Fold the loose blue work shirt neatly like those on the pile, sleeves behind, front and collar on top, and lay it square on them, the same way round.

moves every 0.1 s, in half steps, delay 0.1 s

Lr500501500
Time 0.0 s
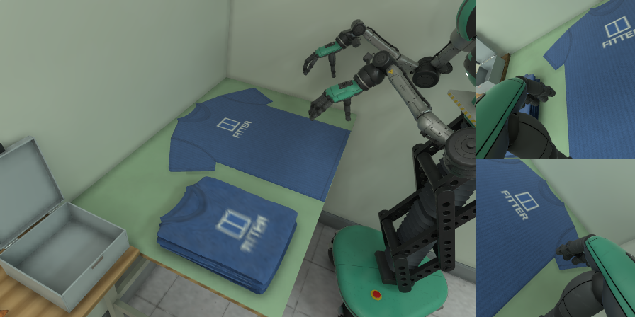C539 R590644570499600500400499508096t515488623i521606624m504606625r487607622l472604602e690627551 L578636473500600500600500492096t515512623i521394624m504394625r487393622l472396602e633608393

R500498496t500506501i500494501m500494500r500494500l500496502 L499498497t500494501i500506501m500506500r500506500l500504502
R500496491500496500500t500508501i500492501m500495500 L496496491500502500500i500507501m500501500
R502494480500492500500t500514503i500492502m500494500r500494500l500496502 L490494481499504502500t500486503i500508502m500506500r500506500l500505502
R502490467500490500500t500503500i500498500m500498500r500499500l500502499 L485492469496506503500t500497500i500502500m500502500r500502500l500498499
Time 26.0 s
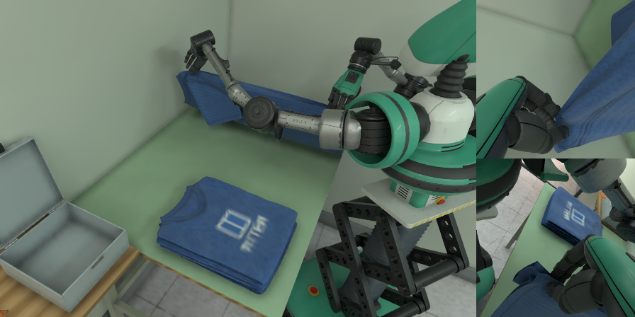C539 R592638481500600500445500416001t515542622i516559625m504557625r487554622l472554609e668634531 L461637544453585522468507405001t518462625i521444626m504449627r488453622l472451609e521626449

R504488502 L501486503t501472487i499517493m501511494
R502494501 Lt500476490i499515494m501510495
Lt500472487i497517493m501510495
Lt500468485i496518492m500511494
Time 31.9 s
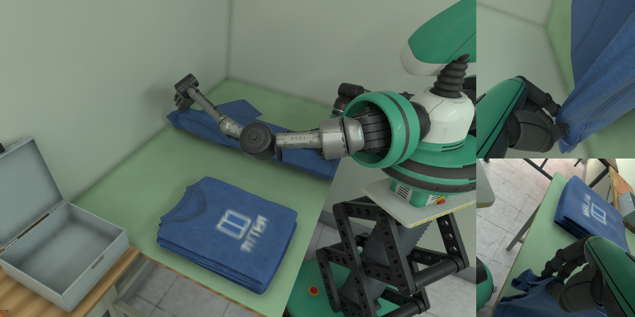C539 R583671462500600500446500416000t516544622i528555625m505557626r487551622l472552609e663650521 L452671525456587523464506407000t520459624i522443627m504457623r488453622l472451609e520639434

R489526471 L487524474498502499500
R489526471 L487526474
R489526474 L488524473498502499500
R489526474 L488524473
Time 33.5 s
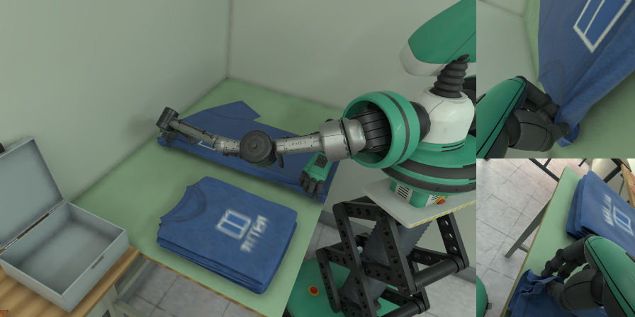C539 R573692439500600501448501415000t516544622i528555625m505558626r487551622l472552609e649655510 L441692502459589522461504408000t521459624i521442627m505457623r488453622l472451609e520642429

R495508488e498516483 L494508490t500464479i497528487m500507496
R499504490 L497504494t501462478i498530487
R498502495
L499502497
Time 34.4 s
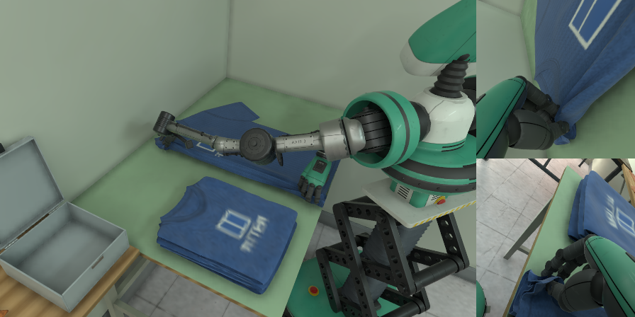C539 R572694436500600500448500415000t516544622i528555625m505558626r487551622l472552609e648657507 L440693499460589521460504408000t521457624i522441628m505458623r488453622l472451609e519640430

Rt500469502i496523500m501523499r499530500l499528501 Lt494531501i499478498m499461504r500468502l499469501
Rt501464502i497523500r501524499l501523499 Lt494536501i499478498m500467502r500472499
Rt500471501i498521500m500517500r501513499 Lt497532500i500478497m501476499r501483498l502487498
Rt500489500i498509500m500507500r501506499l502508498 Lt499512499i500492499m500490498r501493498l502492498
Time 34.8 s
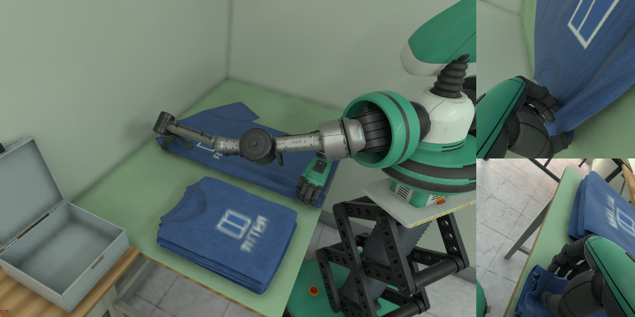C539 R572694436500600500448501415039t515521625i522574626m504576625r487577623l470578611e648657507 L440694499460589521460504408040t515479625i521424626m504426626r487424624l470423611e519640430

Rt500498500 Lt500501500i500498500m500496500
hold
Rt500501500 Li500502500
hold
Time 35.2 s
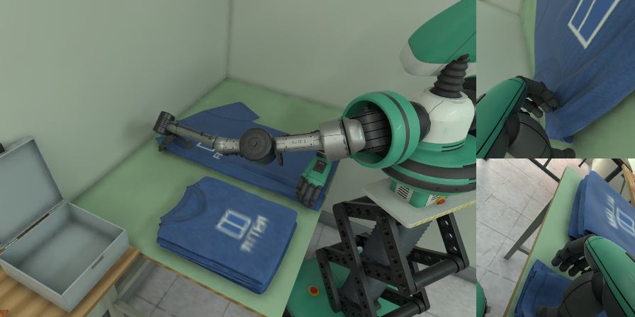C539 R572694436500600500448500415058t515510624i521584626m504583625r488583622l472585609e648657507 L440694499460589521460504408060t515491625i521416625m504416625r488417622l472415609e519640430

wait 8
R497500496 L499500497
R497500494 L498502492
R493502487 L494502485
R490502481499500502500 L491502479
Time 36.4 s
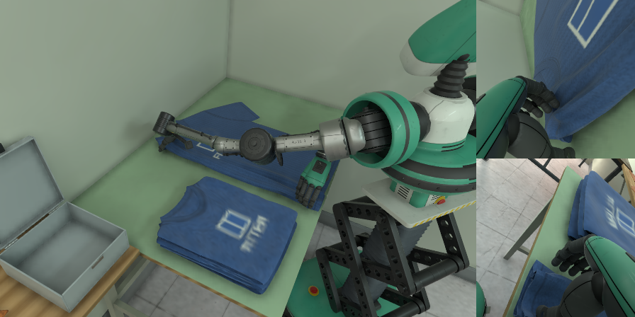C539 R571694436500600500448500415058t515510624i521584626m504583625r488583622l472585609e648657507 L439694498459589521460504408058t515490625i521418625m504417625r488417622l472415609e519640430

R486502476 L488502475499500502500
R486500476 L489500474
R484496475 L490496469
R484490475 L490490469
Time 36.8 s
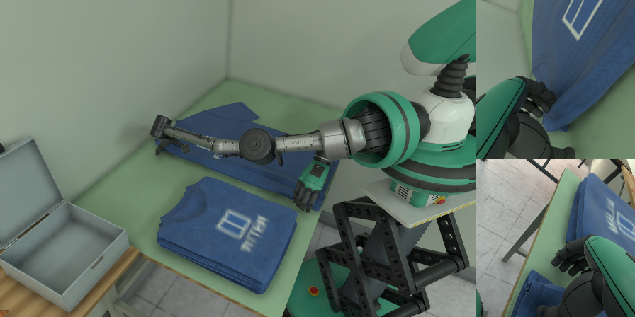C539 R568695431500600500448500415058t515510624i521584626m504583625r488583622l472585609e645657504 L437694493459589521460503408058t515490625i521417625m504417625r488417622l472415609e519640429

R486482476 L490484472
R490476481 L494480478
R494474490 L497476485498498499500
R497474496 L501474494499498497500
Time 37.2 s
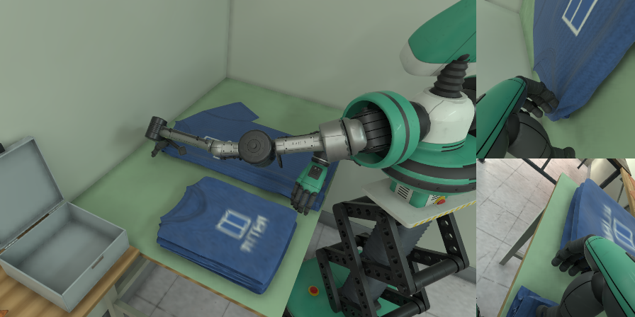C539 R565691426500600500448500415058t515510624i521584626m504583625r488583622l472585609e640656500 L435691488459589521460503408058t515490625i521417625m504417625r488417622l472415609e518639425

R500476500500502500500 L504476497499498497500
R501476503 L503474499
R501474503500502500500 L504472497501498498500
R501472503500502500500 L507472499499498497500
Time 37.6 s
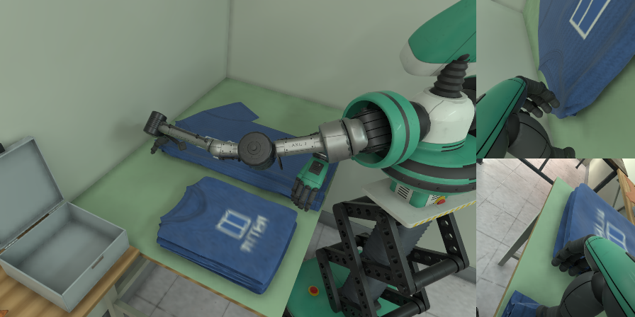C539 R565686426500600500447500415058t515510624i521584626m504583625r488583622l472585609e639654500 L435686486460589520461503408058t515490625i521417625m504417625r488417622l472415609e518638422

R502472505500504500500e494484511 L510472499499498497500
R502472505e493476517 L510472499
R501470510500502500500e493468521 L513470498501498498500
R501470510500502500500e493460526 L513468498499498497500
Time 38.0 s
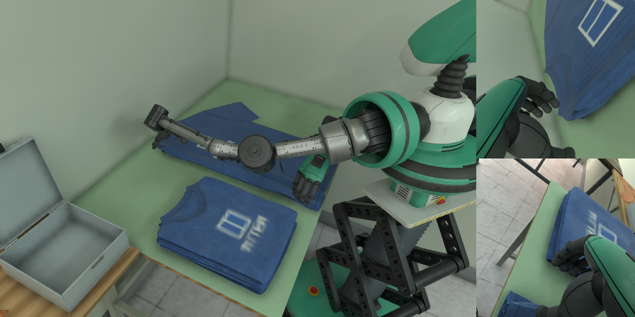C539 R565681427499600500445500416058t515510624i521584626m504583625r488583622l472585609e638651502 L437680486461590519463503407058t515490625i521417625m504417625r488417622l472415609e517638418

R501470514500502500500e496456528 L515468497499498497500
R502470517500502500500e498454529 L517466498
R505466521500502500500e500454530 L519466499501498498500
R504468523e502454529 L520466497499496497500e498486470
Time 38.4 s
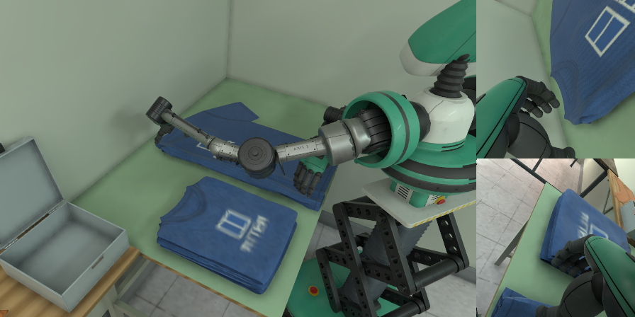C539 R565674430499600500444500417058t515510624i521584626m504583625r488583622l472585609e637642508 L440674486462591518464503407058t515490625i521417625m504417625r488417622l472415609e517637412

R503470524500502500500e505452528 L522468498
R504472523e507454524 L519470499
R503480515498502499500e506464519 L514480499
R501488510e503474511 L507488499
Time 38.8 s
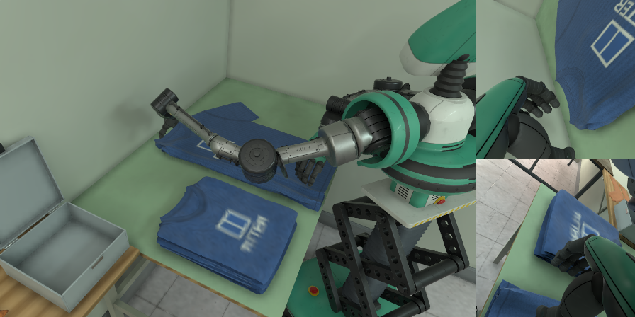C539 R566668435499600500443500418058t515510624i521584626m504583625r488583622l472585609e638632514 L445667485462591517466503406058t515490625i521417625m504417625r488417622l472415609e517634406

R501496507 L503496499
hold
hold
hold
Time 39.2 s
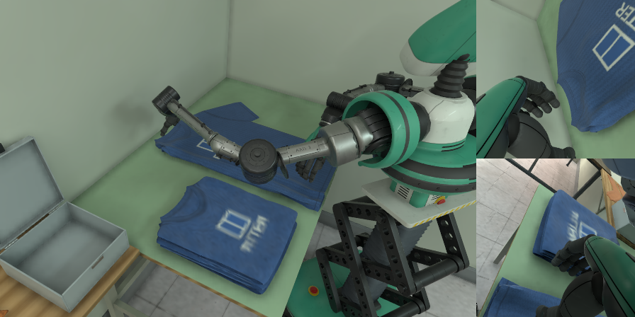C539 R566666437500600499442499418058t515510624i521584626m504583625r488583622l472585609e639628516 L445665485462591517466504406058t515490625i521417625m504417625r488417622l472415609e517633405

R502498508500502500500t500494500i500506500m500506500r500506500l500505500e503490506 L507498499499500497500t500506500i500493501m500494500r500493500l501494499
R504498518500506500500t500493500i500507500m500508500r500508500l500507499e512480516 L516498500499502497500t500507500i500492501m500492500r500492500l501493499
R507498538500512500500t500493500e524472527 L531496501497506496500i500493500
R512496557500518500500m500503500 L544494503496510495500m500497500l500498499
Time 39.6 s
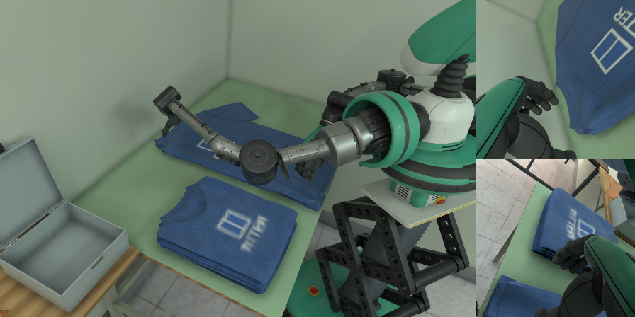C539 R567666439500600499440499420069t515505625i521589626m504589625r488589622l472591608e640627517 L448665485464592517465504406070t515495625i521411626m504411626r488410622l473408608e517633404

R514494574500524500500 L557494504493512492500
R517494585500526500500 L566492504491512491500
R517494589501528498500 L573494504491514491500
R517494589503528499500 L573494504494516490500
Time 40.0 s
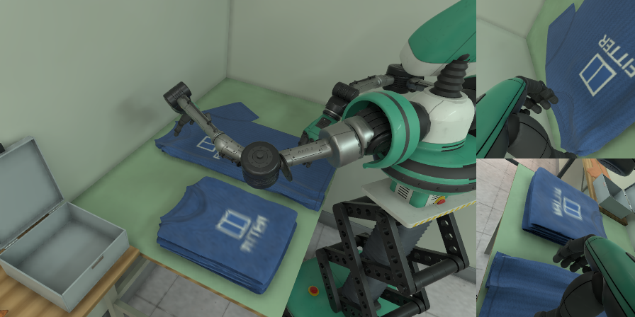C539 R570665455499600499427499432073t515503624i521590626m504591625r488591622l472592608e650624525 L461664486470594515457501410073t515497625i521409625m504409625r488409622l473411609e518632400

R517494589503528499500e561488531 L572494503492516489500
R517492589500528500500e561492527 L571494505492514489500
R517492589500528500500e560506519 L571494505492514489500
R516494591501528498500 L571492505491514491500
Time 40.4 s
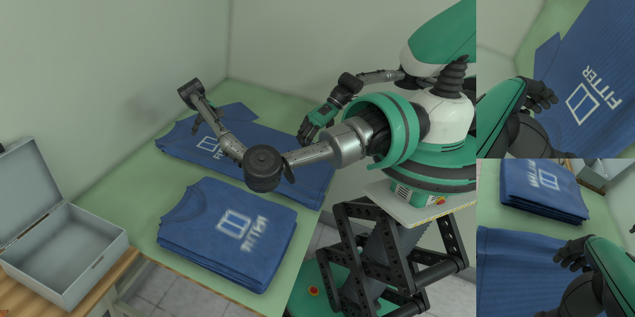C539 R573664475499600500414499449073t515503624i521590626m504591625r488591622l472592608e663623532 L476663487478597513447499415073t515497625i521409625m504409625r488409622l473411609e519631397

R517496589501528498500 L571492505491516491500
R517494589500528500500 L571494505492516489500
R517494589500528500500 L571494505494514490500e499496497
R517494589501528498500 L571494505494514490500
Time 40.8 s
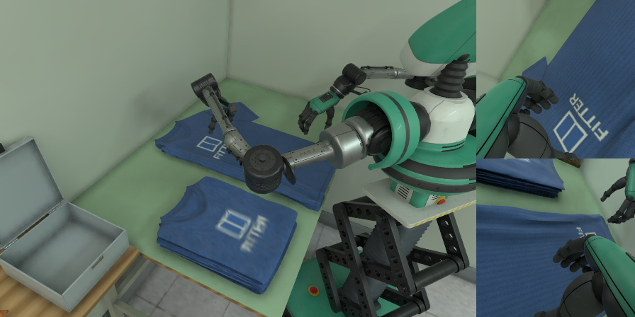C539 R577662494499600500405499468073t515503624i521590626m504591625r488591622l472592608e676623535 L492662488486599509438498422073t515497625i521409625m504409625r488409622l473411609e519631396

R517494589501528498500 L571494505492514489500
R517492589501528498500e539488503 L571494505492516489500
R517494589500528500500e536488501 L571494505491516491500
R516494587502526501500e531490501 L571494505491514491500
